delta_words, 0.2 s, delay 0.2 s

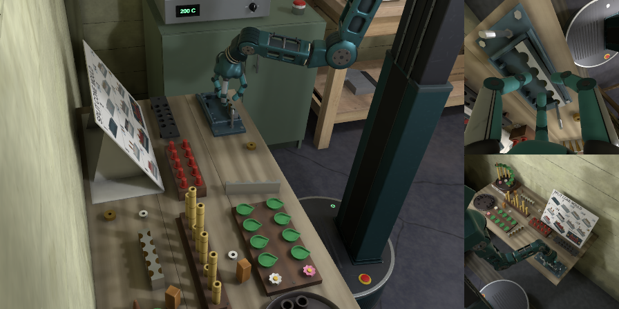R 31 859 1322, -2 100 0, 74 1 -68, 39, tips 0 -28 152, 23 13 152, -24 14 152. Base. Camera 1741, 4 64 77, 100 -6 0

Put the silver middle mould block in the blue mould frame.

R left 12 up 58 near 17 tipnear 1 cw 4 tipright 2 open 20t500491500i509505501m491505500
